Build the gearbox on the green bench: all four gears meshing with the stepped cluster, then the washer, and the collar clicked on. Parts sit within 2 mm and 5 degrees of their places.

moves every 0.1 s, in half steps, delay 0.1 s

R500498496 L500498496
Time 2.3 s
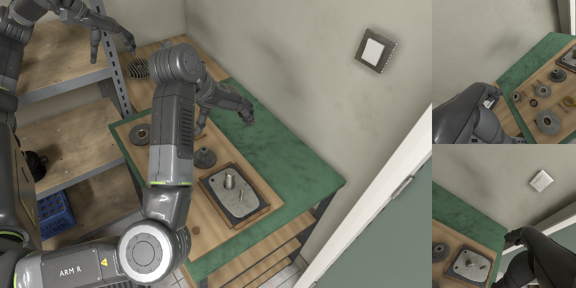C549 R506623374500600500589500545096t515488623i521606624m504606625r487607622l472604602e478617297 L427623443500600500411500455096t515512623i521394624m504394625r487393622l472396602e346615466

B501497500
B503489500
L500496496 B505479500
B507468500
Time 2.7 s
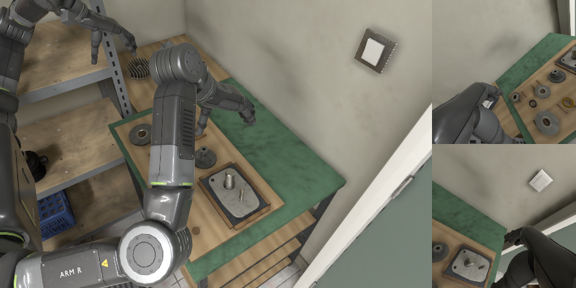C549 R507622373500600499589500545096t515488623i521606624m504606625r487607622l472604602e480617295 L428623441500600499411500455096t515512623i521394624m504394625r487393622l472396602e347614464

B510458500
B512450500
B514443500
L500498498 B514439500
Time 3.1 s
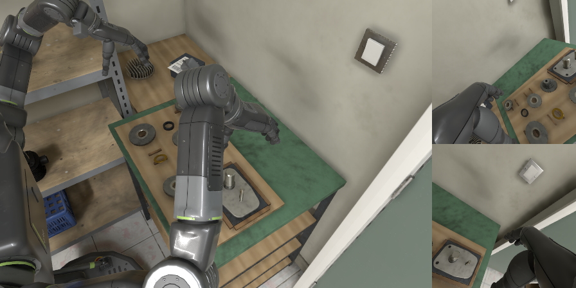C549 R520623357500600500589500545096t515488623i521606624m504606625r487607622l472604602e491617281 L441623426500600500411500455096t515512623i521394624m504394625r487393622l472396602e359614451

B515435500
B516433500
B516434500
B515436499
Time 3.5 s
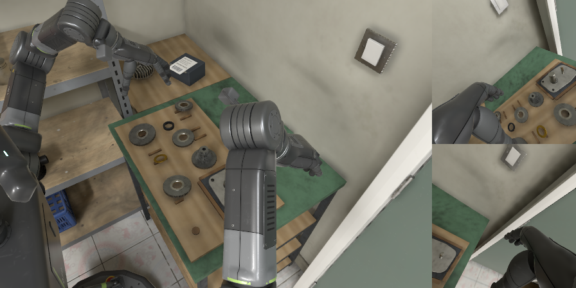C549 R538622335500600500589500545096t515488623i521606624m504606625r487607622l472604602e508617261 L459623404500600500411500455096t515512623i521394624m504394625r487393622l472396602e376614430

R496498500 B514441500
B513446500
B511454500
B509462500
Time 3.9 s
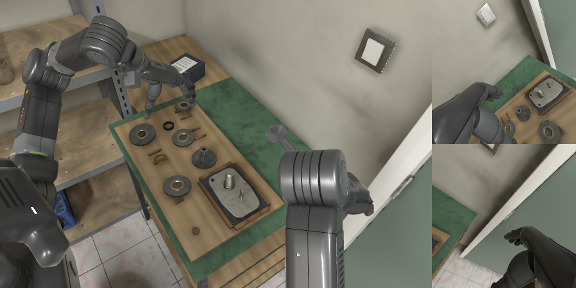C549 R555623315500600500589500545096t515488623i521606624m504606625r487607622l472604602e525617241 L476623384500600500411500455096t515512623i521394624m504394625r487393622l472396602e393615410

B507472500
B504482500
hold
hold
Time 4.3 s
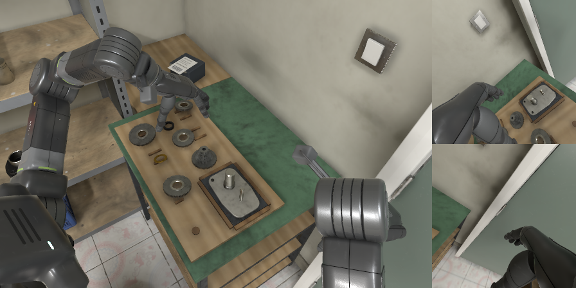C549 R562623307499600500589500545096t515488623i521606624m504606625r487607622l472604602e534617230 L483622376500600500411500455096t515512623i521394624m504394625r487393622l472396602e402615400

hold
hold
hold
hold
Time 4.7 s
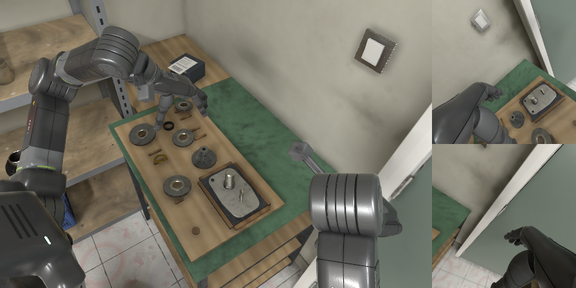C549 R561622308500600500589500545096t515488623i521606624m504606625r487607622l472604602e534617230 L482623377500600500411500455096t515512623i521394624m504394625r487393622l472396602e402615400

hold
hold
hold
hold
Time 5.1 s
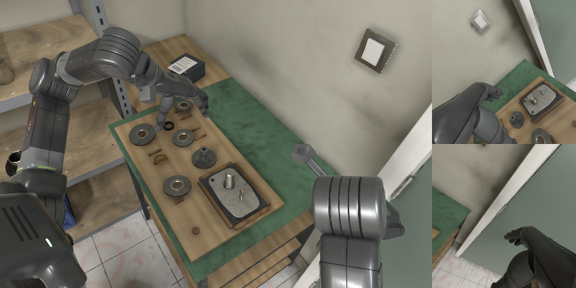C549 R562623308500600500589500545096t515488623i521606624m504606625r487607622l472604602e534617230 L482623376500600500411500455096t515512623i521394624m504394625r487393622l472396602e402615399

R500498496 Li501500500r500508501l500501501
Li502500500m501500500r500538496l502520507
Lm502500500r502563471l505552498
Li502500500r502554450l507563471
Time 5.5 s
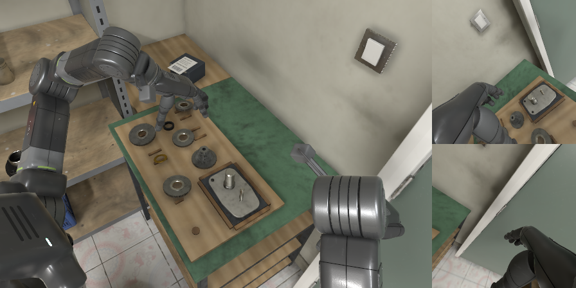C549 R562623308500600500589500545096t515488623i521606624m504606625r487607622l472604602e534617230 L482623377500600500411500455096t515512623i522395624m504394625r487418621l473408607e402615399

Lr502527451l505542452
Lr501505472
Ll500500482
hold
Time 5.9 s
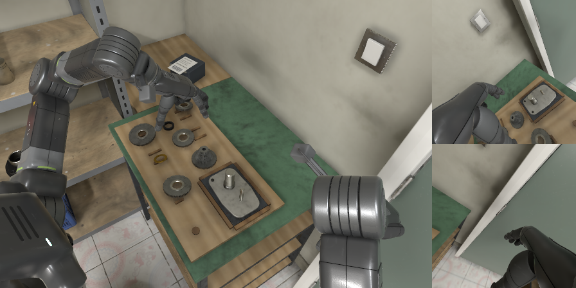C549 R562623308500600500589500545096t515488623i521606624m504606625r487607622l472604602e534617230 L482623377500600500411500455096t515512623i524395624m506394625r490460568l478461563e402615399

L502504502t500495501i500509501m500506500r500500499l501500498
L505518512t500489501i500514501m500511500
L508534524500498500500t500489501i500514500m500512500
L510548533500496500500t500487500i500509500m500512500
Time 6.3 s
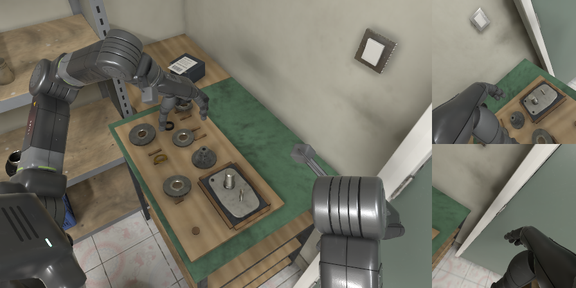C549 R562623308500600500589500545096t515488623i521606624m504606625r487607622l472604602e534617230 L483625378500600500411500455086t515505624i524406626m506402625r490460566l479461560e401616400

L513562543500496500500t500494500m500505500
L515572549500496500500t500494500m500505500
L516578551t500496500i500503500m500502500r500500499
L516580551502496500500t500490500i500505500m500504500r500500498l500499498
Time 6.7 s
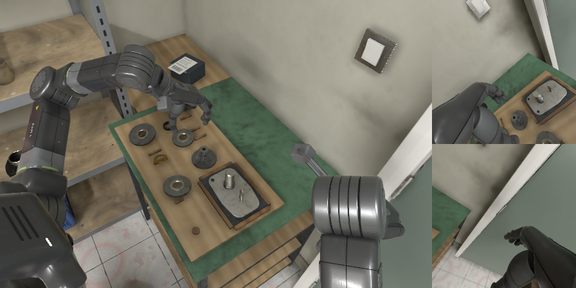C549 R562623308500600500589500545096t515488623i521606624m504606625r487607622l472604602e534617230 L486639388500600499412499452069t515495624i524412626m506410625r490460566l479461560e398623402

L516580551t500498500i500501500m500501500r500500499l500500499
L515580549500496498500t500502500i500498500m500501500r500500501e480526501
L515584549500496498500t500504500r500500501l500500501
L515582547502496498500
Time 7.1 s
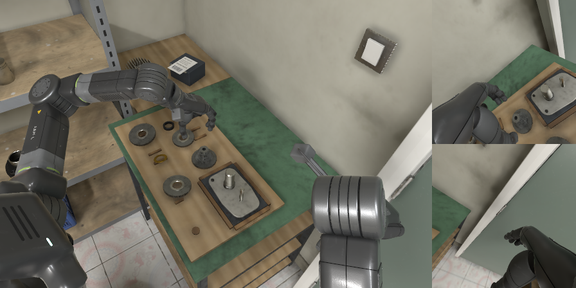C549 R562623308500600500589500545096t515488623i521606624m504606625r487607622l472604602e534617230 L490657399500600499413499450064t515492624i524414626m506412625r490460566l479461559e395630403

L513586543502496500500
L511584537
L508576530500496500500
L505564520500496498500
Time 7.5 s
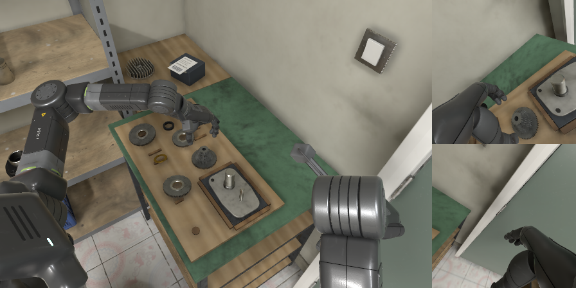C549 R562623308500600500589500545096t515488623i521606624m504606625r487607622l472604602e534617230 L492675408499600500414499449066t515493624i524413625m506412625r490460566l479461560e393635403

L505550510502496498500
L502536504
L500518500500498500500
L500506498
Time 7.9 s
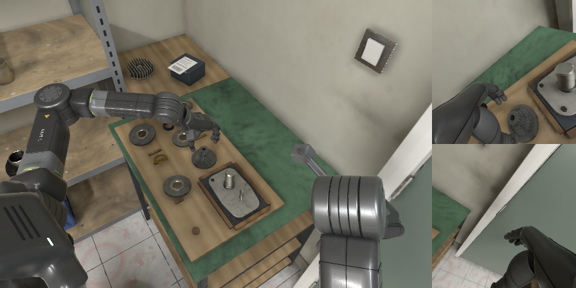C549 R562623308500600500589500545096t515488623i521606624m504606625r487607622l472604602e534617230 L493685411500600500415500447066t515493624i524413625m506412625r490460566l479461560e393638404

hold
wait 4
L498494496
hold
L500494496
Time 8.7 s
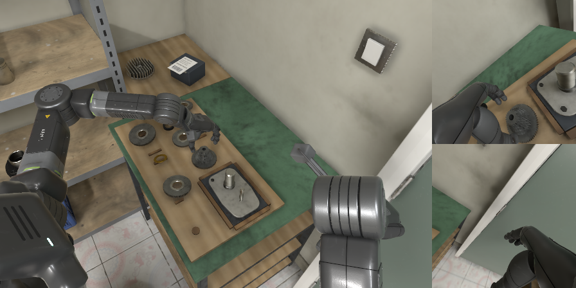C549 R562623308500600500589500545096t515488623i521606624m504606625r487607622l472604602e534617230 L493685411500600500416500446066t515493624i524413625m506412625r490460566l479461560e394638404

hold
hold
hold
L498508498
L498518498
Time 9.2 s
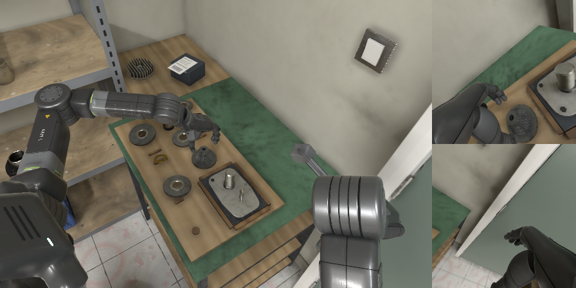C549 R562623308500600500589500545096t515488623i521606624m504606625r487607622l472604602e534617230 L494685411500600500416500446066t515493624i524413625m506412625r490460566l479461560e394638404

L498528500
L500534500
L500538498502500500500e500502500
L500536498
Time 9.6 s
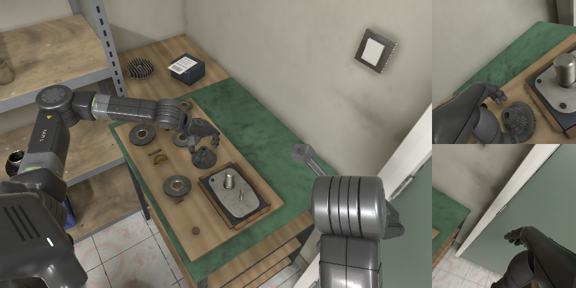C549 R562623308500600500589500545096t515488623i521606624m504606625r487607622l472604602e534617230 L493692411500600500416500446066t515493624i524413625m506412625r490460566l479461560e394640404

L500528496
L498526498
L500514498
L498508498
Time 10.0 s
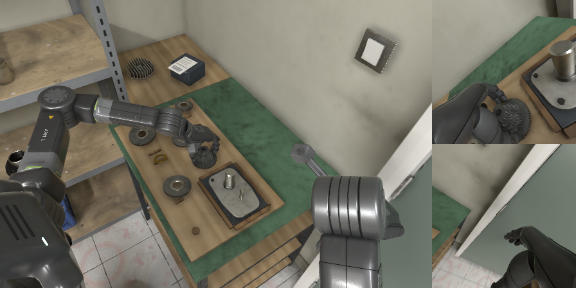C549 R562623308500600500589500545096t515488623i521606624m504606625r487607622l472604602e534616230 L493698411500600500416500446066t515493624i524413625m506412625r490460566l479461560e394640404

hold
hold
L500496498
hold
hold
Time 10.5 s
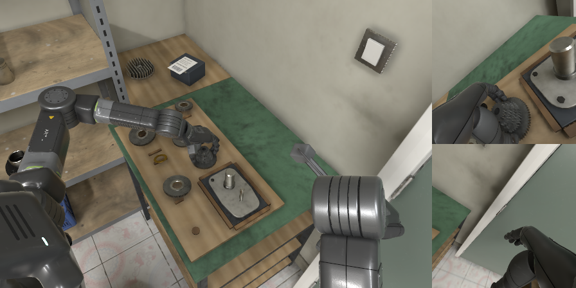C549 R561623308500600500589500545096t515488623i521606624m504606625r487607622l472604602e534616230 L493699411500600500416500446066t515493624i524413625m506412625r490460566l479461560e394641404

Lt500495500i500505500m501505500
hold
Lt500495500m500505500
Lt500496500i500505500m500505500
Lt500496500i500505500m500505500
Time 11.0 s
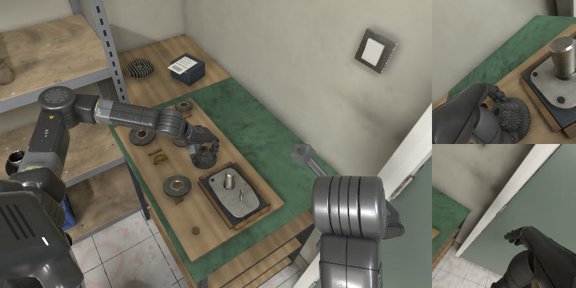C549 R562623308500600500589500545096t515488623i521606624m504606625r487607622l472604602e534616230 L493699411500600500416500446057t515489624i524417625m507417625r490460566l479461560e394641404

Lt500496500i500505500m500505500
Lt500501500i500505500m500505500
Lt500494499i500503499m500503499
Lt501476496i499511498m500511497r500499498l500500498
Lt503460489i498518496m499517494r500500497l501500497
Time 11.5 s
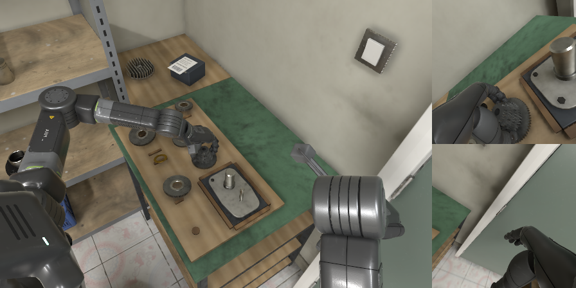C549 R562623308500600500589500545096t515488623i521606624m504606625r487607622l472604602e534616230 L494699411500600500416500446050t515487624i524422625m506423625r490460566l478461560e394641404

L500492496t504456486i498521495m499520493
L500484498t505456485i498523495m499522493r500500497l501499497
L500466498i497524495r500500497
L500444498l500500498
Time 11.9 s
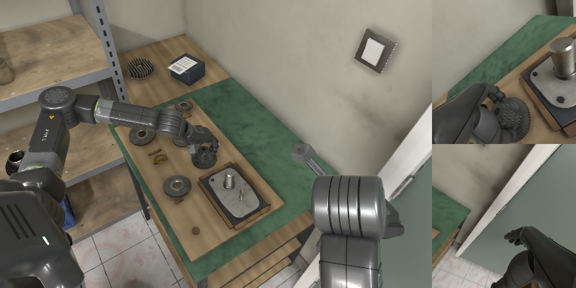C549 R562623308500600500589500545096t515488623i521606624m504606625r487607622l472604602e534616230 L493698411499600500416499446047t515484624i524422625m506423625r490460562l479460556e394641404

L505424490r500500497l500500498
L511406479
L525400460i498524494r500499497l500499498e530468504
L540412439e550464502
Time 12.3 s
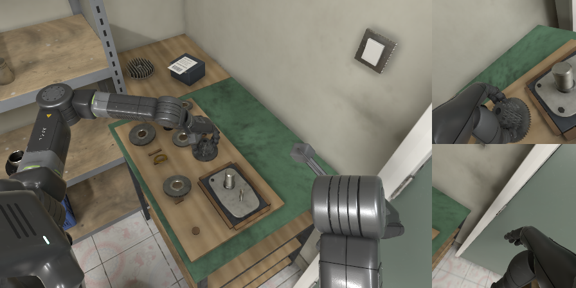C549 R561622308500600500589500545096t515488623i521606624m504606625r487607622l472604602e534616230 L495683409500600500416500446046t515485624i523422626m506424625r490460559l479460554e394638404

L551430422e568464501
L558444412r500499498l500499498e578462498
L559460406e586464492
L561474403e591468488
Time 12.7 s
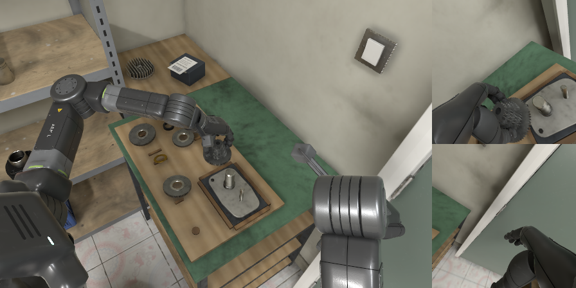C549 R562623308500600500589500545096t515488623i521606624m504606625r487607622l472604602e534617230 L506671393500600500416500446046t515484624i524423626m506424625r490459557l478459552e407631404

L562484407r499498499e591472484
L556496414e589480476
L547506425e575490479
L536516439e561494480
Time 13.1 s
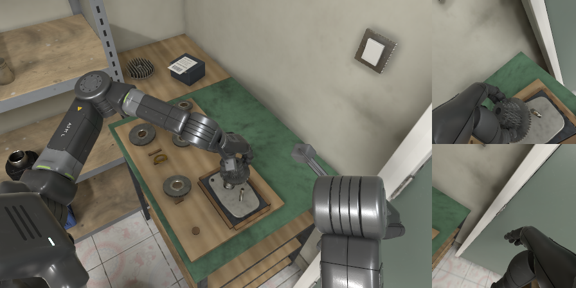C549 R562623308500600500589500545096t515488623i521606624m504606625r487607622l472604602e534617230 L518671375499600501416500446046t515484624i524423626m506424625r490457556l478458551e426625400

L523518460
L511514479
L503510492
hold
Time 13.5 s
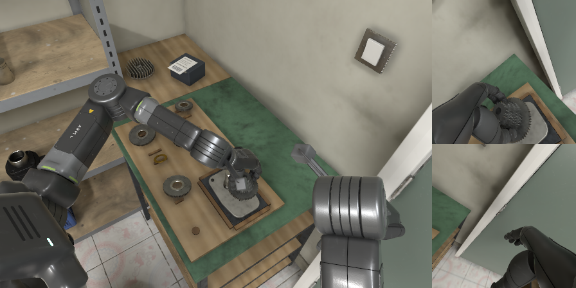C549 R562623308500600500589500545096t515488623i521606624m504606625r487607622l472604602e534616230 L523675368499600500416500446046t515485624i524423626m506424625r490457556l478458551e435625398

hold
hold
L496496498500500498500
L496500498498500496500
L496504498t503457485
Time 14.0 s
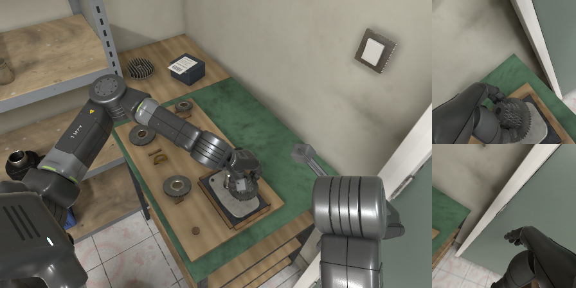C549 R562623308500600500589500545096t515488623i521606624m504606625r487607622l472604602e534616230 L523676368500600500416500446046t515485624i524423626m506424625r490457556l478458551e435626398

L498502496
L498502496
L498502496
L498506498
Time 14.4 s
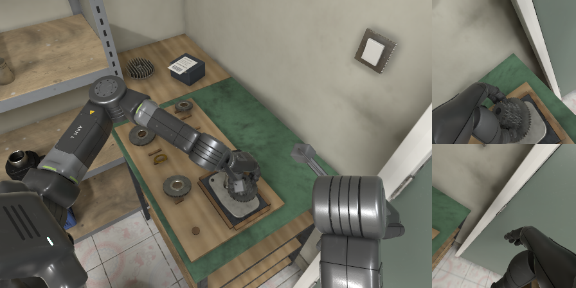C549 R562623308500600500589500545096t515488623i521606624m504606625r487607622l472604602e534616230 L523678368501600499416501446046t515485624i524423626m506424625r490457556l478458551e434627398

L500508498
L498512498
L498518498
L498524498
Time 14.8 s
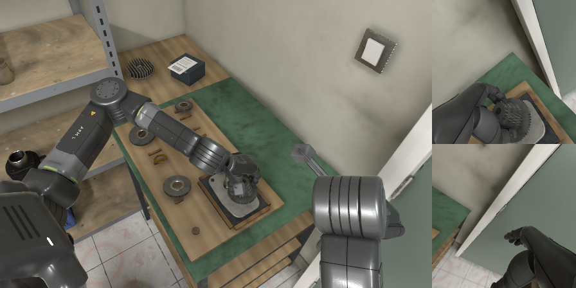C549 R562623308500600500589500545096t515488623i521606624m504606625r487607622l472604602e534616230 L523682368501600499416501446046t515484624i524423626m506424625r490457556l478458551e435629399

L500528498
L498528496
L498524496e506512500
L498518496e504506500
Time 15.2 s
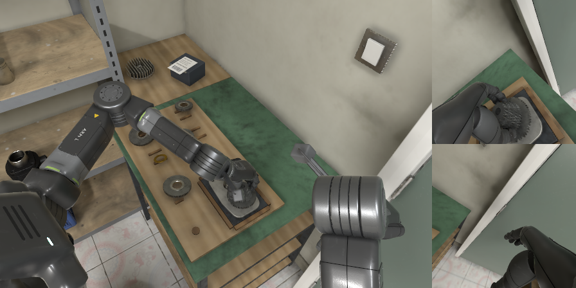C549 R562623308500600500589500545096t515488623i521606624m504606625r487607622l472604602e534616230 L523689368501600499416501446046t515484624i524423626m506424625r490457556l478458551e435632399

L498512496e502502500
L498506496
L498502498
hold
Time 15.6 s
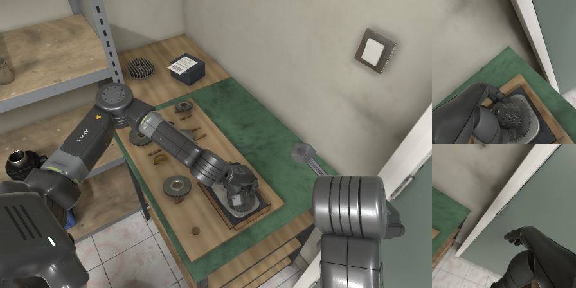C549 R562623308500600500589500545096t515488623i521606624m504606625r487607622l472604602e534616230 L523693368501600499416501446046t514484624i524422626m506424625r490457556l478458551e436633399

hold
L498494498
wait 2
L498500498t502477495i499512498m500511497
L498502498t500501500i500501500m500501500
Li500499500m500499500
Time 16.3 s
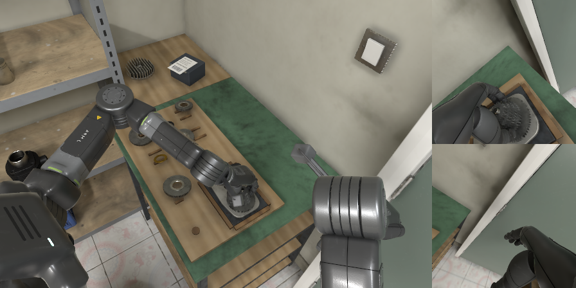C549 R562623308500600500589500545096t515488623i521606624m504606625r487607622l472604602e534617230 L523694368501600499416501446047t514485624i524422626m506423625r490457556l478458551e436634399

Lt500501500i500498500m500499500
L498500498t500501500i500498500m500498500
L498498498t500502500i500498500m500498500
L498496498t501508500i500493500m500491500r500502504l500501503
L498490498t501511500i500488500m500487500r500501503l500502504
